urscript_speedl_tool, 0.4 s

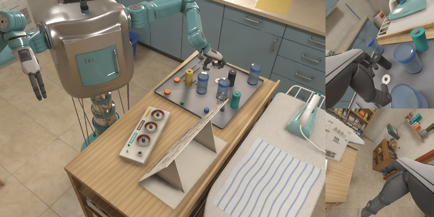R -430 699 792, 0 100 0, 43 0 -90, 96, tips 15 -12 123, 21 106 124, 4 106 125. L 263 1014 1265, 0 100 -1, -98 -1 -22, 29, tips 16 -17 107, 16 -77 108, 6 -44 74. Base. Camera 1142, 0 72 70, 100 0 0

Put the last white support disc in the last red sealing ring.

speedl(in_tool([0.000, 0.000, 0.000, 0.00, 0.00, 0.00]), a=5) # right
rq_move(0) # right
set_thumb([0.000, 0.000, 0.000]) # right
set_index([0.000, 0.000, 0.000]) # right
set_middle([0.000, 0.000, 0.000]) # right
speedl(in_tool([-0.076, -0.128, 0.157, 0.03, -0.02, -0.36]), a=5) # left
rq_move(178) # left
set_thumb([0.000, 0.000, 0.000]) # left
set_index([0.000, 0.000, 0.000]) # left
set_middle([0.000, 0.000, 0.000]) # left
set_base([0.000, 0.000, 0.000])
